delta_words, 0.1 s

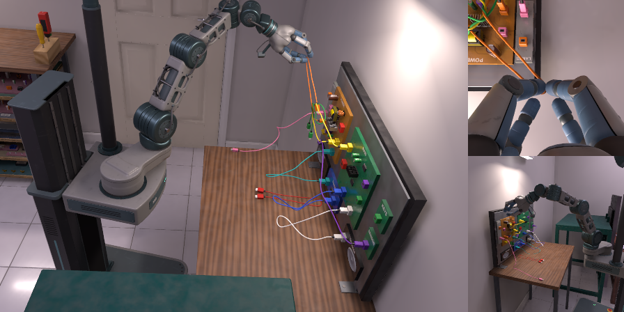R 322 603 1386, 85 53 2, 35 -59 72, 20, tips 0 -14 159, 12 0 158, 0 26 158, -25 0 157. Base. Camera 1068, 6 62 78, 100 -9 0

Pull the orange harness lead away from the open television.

R right 1 up 7 away 1 tipright 2 close 15t500503499i495500498m500501500r499500500 B500500500
